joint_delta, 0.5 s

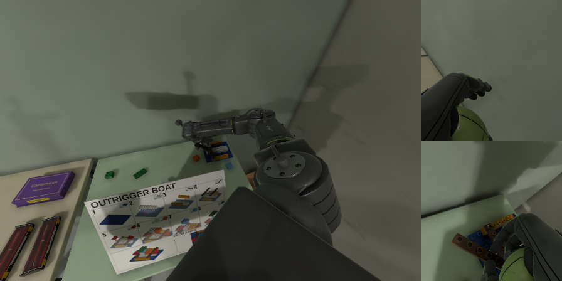R joints 52 57 -75 85 41 -86 128, 472 -453 64, 8 7 -99, -4 -100 -7, 4, tips 18 33 107, 18 59 108, 6 45 63, -10 42 56, -22 42 51. L joints 60 27 -10 109 47 -86 87, 575 163 556, 40 -84 -37, -89 -45 4, 96, tips 15 12 123, 21 -106 124, 4 -106 125, -13 -107 122, -28 -104 102. Torso joints 459. Base. Head -50 46. Camera 76 -63 689, 45 -53 -72, -76 -64 0

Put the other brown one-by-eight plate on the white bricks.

R437606527481588524647496t500505497i501493496m500499501r500500500l501500500 L500500500499500501499500 B500500500
